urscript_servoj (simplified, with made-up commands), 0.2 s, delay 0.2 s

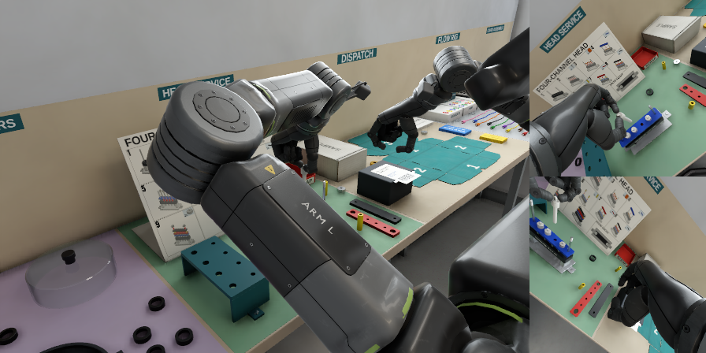R joints 109 68 -66 120 86 -90 41, 445 -272 1051, 0 0 -100, 98 18 0, 13, tips 17 27 106, 18 67 108, 6 43 74, -10 40 66, -21 39 59. L joints 135 16 -103 96 91 -67 73, 507 -43 1056, -2 -8 -100, -98 19 0, 3, tips 18 -33 107, 19 -58 108, 7 -44 66, -10 -42 59, -21 -41 53. Torso joints 198. Base. Camera -10 476 1390, 70 -57 -43, -64 -77 -4
right: servoj([1.9009, 1.1858, -1.1532, 2.0903, 1.4974, -1.5674, 0.7221])
right: rq_move(221)
right: set_thumb([0.017, 0.027, 0.106])
right: set_index([0.018, 0.067, 0.108])
right: set_middle([0.006, 0.043, 0.074])
right: set_ring([-0.010, 0.040, 0.066])
right: set_little([-0.021, 0.039, 0.059])
left: servoj([2.3529, 0.2862, -1.7934, 1.6683, 1.5962, -1.1704, 1.2698])
left: rq_move(248)
left: set_thumb([0.018, -0.033, 0.107])
left: set_index([0.019, -0.058, 0.108])
left: set_middle([0.007, -0.044, 0.066])
left: set_ring([-0.010, -0.042, 0.059])
left: set_little([-0.021, -0.041, 0.053])
set_torso([0.198])
set_base([0.000, 0.000, 0.0000])

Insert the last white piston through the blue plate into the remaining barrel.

right: servoj([1.9013, 1.1859, -1.1525, 2.0914, 1.4981, -1.5676, 0.7232])
right: rq_move(220)
right: set_index([0.018, 0.066, 0.107])
right: set_middle([0.006, 0.044, 0.074])
right: set_little([-0.022, 0.039, 0.058])
left: servoj([2.3110, 0.2386, -1.8471, 1.7242, 1.4991, -1.1240, 1.4201])
left: rq_move(255)
left: set_thumb([0.018, -0.034, 0.105])
left: set_index([0.019, -0.055, 0.106])
left: set_little([-0.022, -0.042, 0.052])
set_base([0.000, 0.000, -0.0002])
